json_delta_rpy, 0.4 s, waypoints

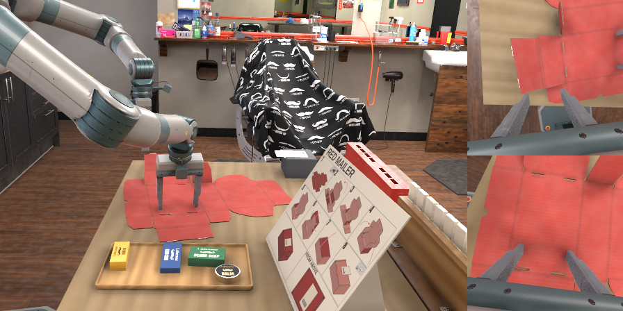R 567 -79 17, 0 27 -96, 100 1 0, 95. L 488 195 121, 1 -8 -100, 1 -100 8, 70. Base. Camera 397 -1377 594, 24 92 -31, 97 -24 3

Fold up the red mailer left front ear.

{"right": {"position": {"x": -1.7, "y": 1.0, "z": -15.8}, "rotation": {"roll": 0.1, "pitch": 0.2, "yaw": 0.0}, "grip": 0.75}, "left": {"position": {"x": -36.2, "y": -35.3, "z": -78.0}, "rotation": {"roll": 0.1, "pitch": 0.4, "yaw": 0.0}}, "base": {"forward": 0.0, "left": -0.3, "turn_left": 0.0}}
